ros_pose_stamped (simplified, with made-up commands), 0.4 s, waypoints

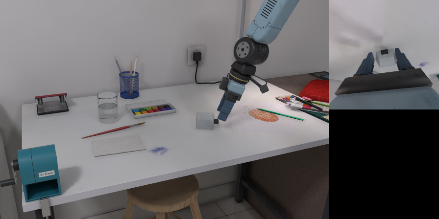R 665 216 54, 16 29 -94, -88 48 0, 60. Camera -222 778 495, 86 -34 -38, -37 -93 0
pose: {position: {x: 0.6651, y: 0.2155, z: 0.0543}, orientation: {x: -0.501, y: 0.849, z: 0.086, w: 0.143}}
gripper: {position: 0.0600}

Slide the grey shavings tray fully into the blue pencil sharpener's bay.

pose: {position: {x: 0.6685, y: 0.2223, z: 0.0240}, orientation: {x: -0.503, y: 0.848, z: 0.086, w: 0.142}}
gripper: {position: 0.0380}
